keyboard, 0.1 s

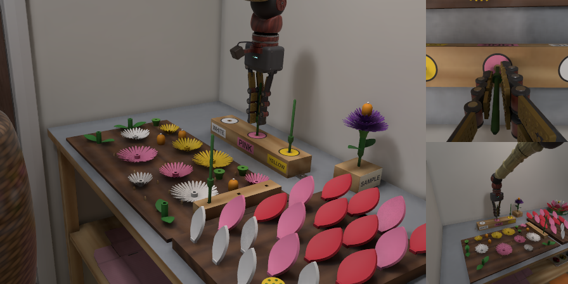R 126 395 1168, -2 100 -2, -57 1 82, 11. Camera 489, 1 37 93, 100 -3 0

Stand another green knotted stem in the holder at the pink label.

> f2 x3
